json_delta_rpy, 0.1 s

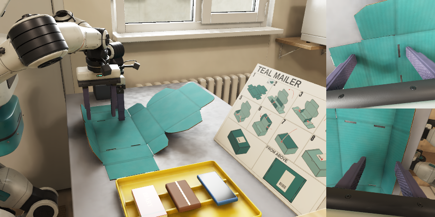R 403 -101 107, -1 15 -99, -100 -1 0, 70. L 496 109 15, 0 0 -100, 0 -100 0, 119. Base. Camera 317 -999 500, 30 87 -39, 95 -32 0

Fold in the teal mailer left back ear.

{"right": {"position": {"x": 14.6, "y": 3.9, "z": -9.9}, "rotation": {"roll": 4.2, "pitch": -0.1, "yaw": 0.1}, "grip": 0.56}}
